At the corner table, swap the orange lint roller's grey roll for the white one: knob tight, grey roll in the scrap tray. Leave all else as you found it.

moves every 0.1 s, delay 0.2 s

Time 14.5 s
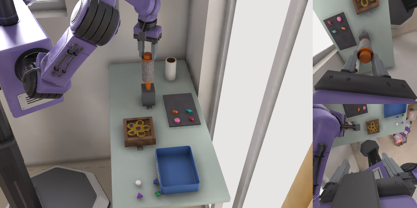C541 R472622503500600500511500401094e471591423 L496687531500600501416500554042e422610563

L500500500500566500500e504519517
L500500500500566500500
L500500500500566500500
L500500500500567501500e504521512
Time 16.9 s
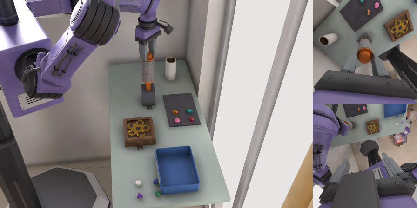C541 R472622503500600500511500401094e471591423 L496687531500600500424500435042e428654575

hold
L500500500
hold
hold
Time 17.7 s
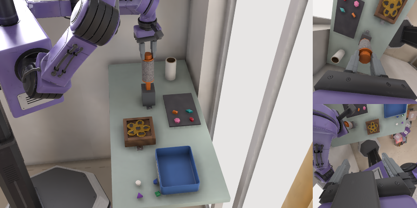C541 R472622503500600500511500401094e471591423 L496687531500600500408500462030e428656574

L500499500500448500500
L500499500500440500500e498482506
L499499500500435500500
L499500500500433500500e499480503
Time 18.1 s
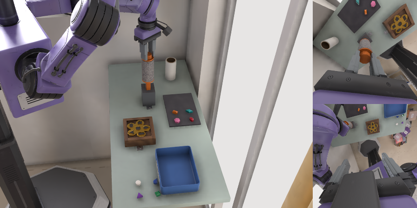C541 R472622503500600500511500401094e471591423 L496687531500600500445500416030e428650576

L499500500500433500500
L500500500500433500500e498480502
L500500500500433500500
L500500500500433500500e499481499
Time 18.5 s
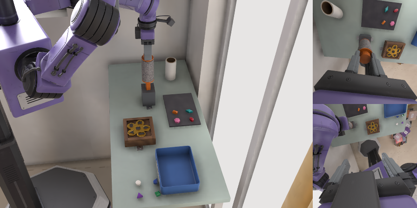C541 R472622503500600500511500401094e471591423 L496687531500600500526500403030e427643577

L500500500500434500500
L500500499499434500500e498480498
L500500499499434500500e497480498
L500500499500433500500
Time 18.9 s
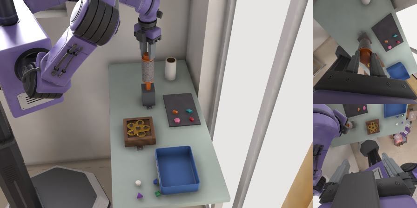C541 R472622503500600500511500401094e471591423 L496687531500600501589500454030e426635577

L500500499500433500500e496480496
L500500499500433500500
L500500500500433500500e497481494
L500500500500433499500
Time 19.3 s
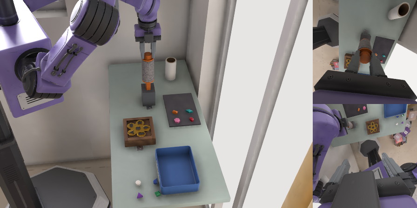C541 R472622503500600500511500401094e471591423 L496687531500600500594500535030e425628575

L500500500500434499500e497481492
L500500500500434500500
L501500500500434500500e497482488
L501500500500433500500
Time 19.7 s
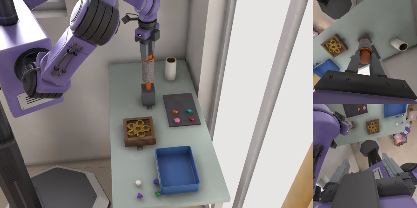C541 R471622503500600500511500401094e471591423 L496687531500600500537500593030e424620572

L501500500500433500500e496482486
L500500500500433499500
L500500500500433499500e496483484
L500500500500433500500
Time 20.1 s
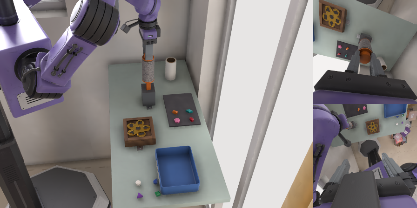C541 R472622503500600500511500401094e471591423 L496687531500600500455500589030e423613567

L500500500500434500500
L500500500500434500500e496486480
L500500500500434500500
L500500500500434500500
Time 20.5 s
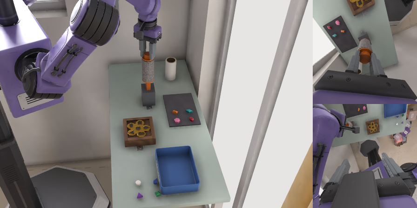C541 R472622503500600500511500401094e471591423 L496687531500600500404500527030e421607559

L500500500500437500500e497490479
L500500500501443500500
L500500500501462500500
hold
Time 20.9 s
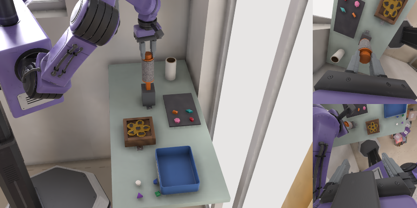C541 R472622503500600500511500401094e471591423 L496687531500600500413500450030e420603552

hold
L500500501500500500500
hold
L500500501500501500512
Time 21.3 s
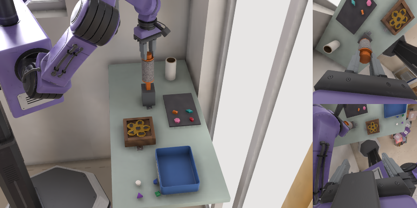C541 R472622503500600500511500401094e471591423 L496687531500600500422500437030e420603550

L500500500500508500500
L500500500500518500500
L499500500500530500500e502504512
L499500500500541500500
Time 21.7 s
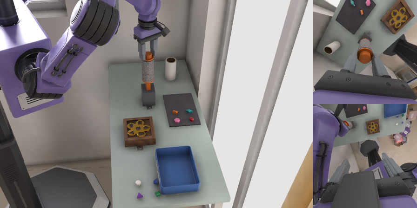C541 R472622503500600500511500401094e471591423 L496687531500600500417500445042e420603551

L500500500500552500500
L500500500500560500500e504511521
L500500500500565500500
L500500500500566500500e505516523
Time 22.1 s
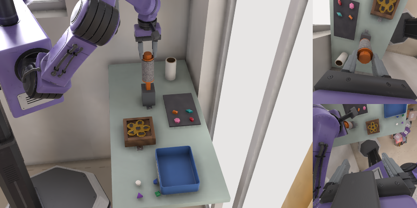C541 R472622503500600500511500401094e471591423 L496687531500600500400500502042e421605557

L500500500500567500500
L500500500500567500500e505518520
L500500501500567500500
L500500500500566501500e505519516
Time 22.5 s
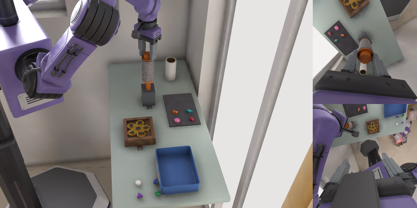C541 R472622503500600500511500401094e471591423 L496687531500600500434500575042e422611565

L500500500500566500500
L500500500500566500500e504521515
L500500500500567500500
L500500500500567500500e504522512
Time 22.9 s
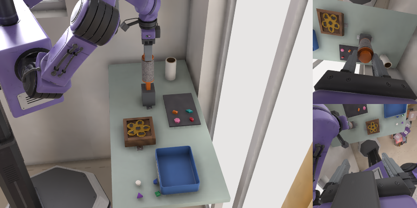C541 R472622503500600500511500401094e471591423 L496687531500600500511500599042e423618571

L500500500500566500500
L499500500500566500500e503522510
L499500500500566500500
L500500500500567500500e504523506
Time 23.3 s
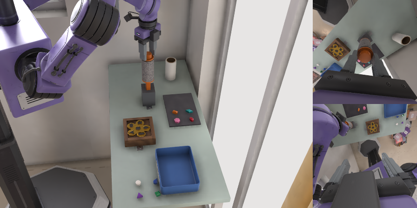C541 R472622503500600500511500401094e471591423 L496687531500600500581500558042e425625575

L500500500500567500500
L500500500500567500500e503522504
L500500500500566500500
L500500500500566500500e503524502
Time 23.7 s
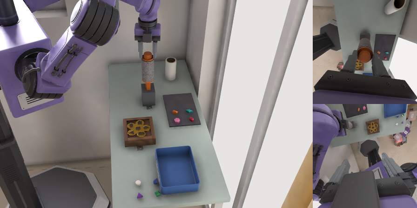C541 R472622503500600500511500401094e471591423 L496687531500600500598500478042e426633577

L500500500500566500500
L500500500500567500500
L500500500500567500500e503521498
L500500500500567500500
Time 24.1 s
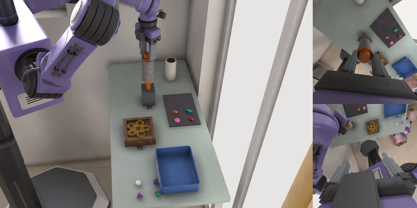C541 R472622503500600500511500401094e471591423 L496687531499600500550500413042e427641577

L500501500500566500500e502522497
L500500500500566500500
L499500499500566500500e502521495
L500500499500566500500
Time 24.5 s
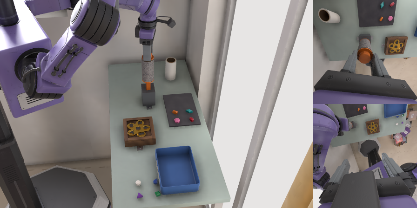C541 R472622503500600500511500401094e471591423 L496687531500600500469500405042e428648576

L500500500500565500500e502522492
L500500500500560500500
L500500500500541500500
hold
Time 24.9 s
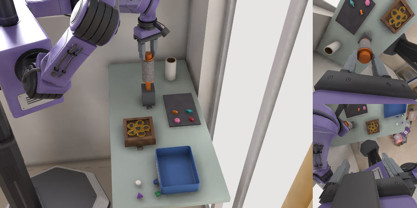C541 R472622503500600500511500401094e471591423 L496686531500600500410500457042e428655574

L500500500500505500500
hold
hold
L499500500500500500460
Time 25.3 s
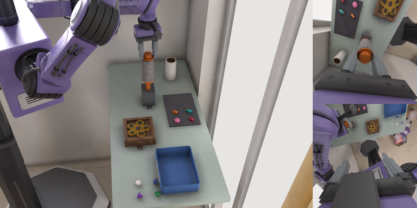C541 R472622503500600500511500401094e471591423 L496687531500600500404500473042e428657573

L499500500500500500460
L500500500500500500460
L500500500
L500500500500498501500
L500500500500491500500
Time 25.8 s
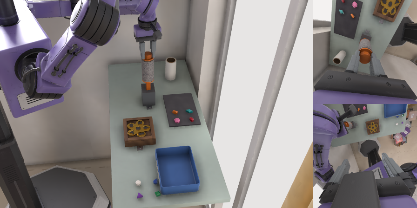C541 R472622503500600500511500401094e471591423 L496687531500600500404500473031e428657573

L500500500500482500500e500497501
L499500500500470500500
L500500500500459500500
L500500500500448500500e499483506
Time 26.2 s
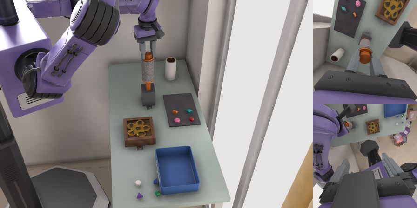C541 R472622503500600500511500401094e471591423 L496687531500600500411500455031e428655574

L500500500500440500500
L499500501500435500500e499482505
L499500500499434500500
L500500500500433500500e499482502
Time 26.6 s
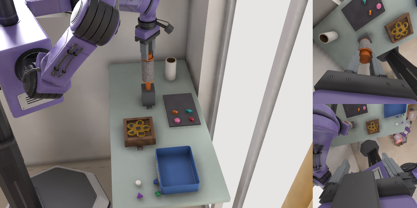C541 R472622503500600500511500401094e471591423 L496687531500600501461501408031e428649576

L500500500500433500500
L500500500499433500500e499480501
L500500500499434500500
L500500499500434500500e498481499
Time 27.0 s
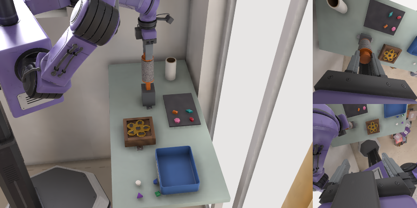C541 R472622503500600500511500401094e471591423 L496687531500600501543501409031e427641577

L500500499500433500500
L500500499500433500500e497481498
L500500500500433499500
L500500499500434499500e497480496
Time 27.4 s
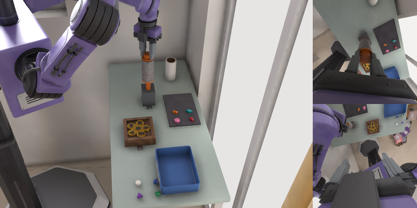C541 R472622503500600500511500401094e471591423 L496686531500600501596501471031e426633577

L500500499500434499500
L501500499500433500500e497481493
L501500500500433500500
L501500500500433500500e497481491
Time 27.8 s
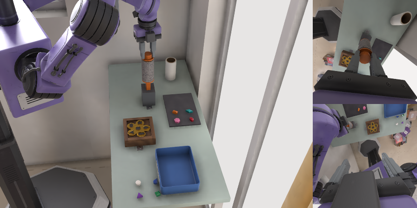C541 R471622503500600500511500401094e471591423 L496686531500600501586500551031e425626575

L500500500500434499500
L500500500500433499500e496481490
L500500500500433499500
L501500500500433500500e496482486
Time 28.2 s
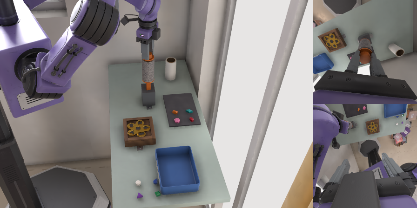C541 R472622503500600500511500401094e471591423 L496686531500600500520500598031e424618571

L501500500500434500500
L501500500500434500500e496483484
L500500500500434499500
L500500500500433500500e496485482
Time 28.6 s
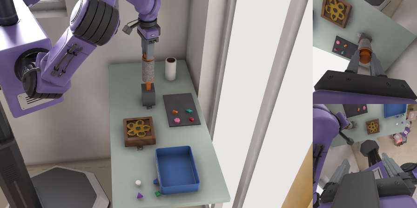C541 R472622503500600500511500401094e471591423 L496686531500600500440500580031e422611565

L500500500500433500500
L500500500500433500500e496488480
L500500500501436500500
L500500500501445500500
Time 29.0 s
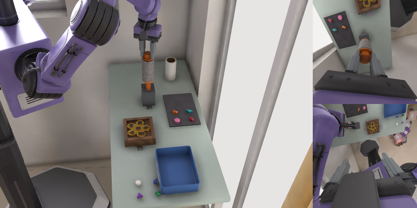C541 R472622503500600500511500401094e471591423 L496686531500600500400500509031e421606558

L500500501500457500500
L500498501500469500500
L500496500500477500500e498496495
L500491500500484500500
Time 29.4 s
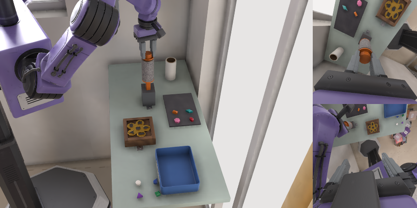C541 R472622503500600500511500401094e471591423 L496686531500600500412500452031e420603552

L499488500500489500500
L499488500500493500500
L500491500500495500500
L500495500
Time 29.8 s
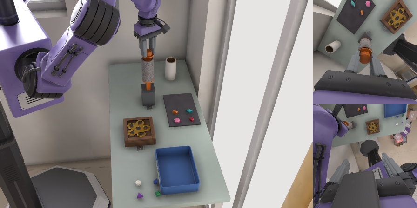C541 R472622503500600500511500401094e471591423 L496683531500600500422500438031e419601551

hold
hold
hold
R500500500500500500467 L498496514
R501502501 L496492531
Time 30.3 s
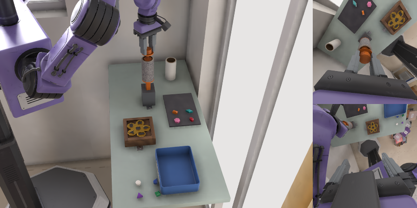C541 R472622503500600500511500401094e471591423 L496681531500600500423500436031e419601550

R505511507 L494485552
R511524515 L493482566e485492534
R519541523 L492479574e484492531
R525554529 L493478577e485494528
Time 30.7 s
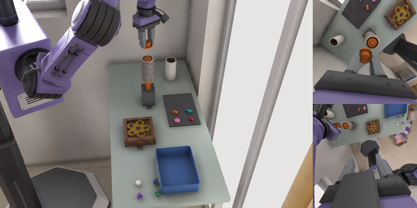C541 R473625505500600500511500401061e473592424 L494677546500600500423500436031e414598558

R528562531 L493476575e486497526
R528564530 L494475571e489502527
R526565529 L495478560
R526565529 L497482546
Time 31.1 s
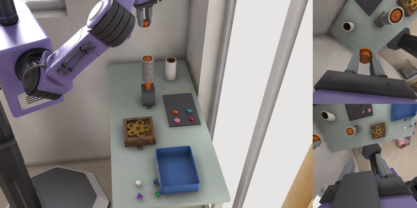C541 R483646516500600499511499401061e481598433 L491669574500600500423500436031e409597569

R525566528501500500500 L499489527
R525566526
R521563522
R517558518
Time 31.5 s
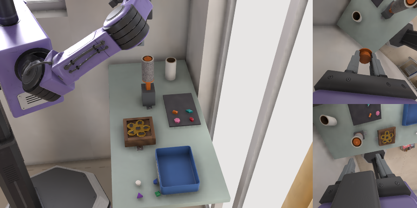C541 R491670526499600499511499401061e488607443 L490664586500600500423500436031e408598573

R510551511
R505544506
R502538502
R500533500
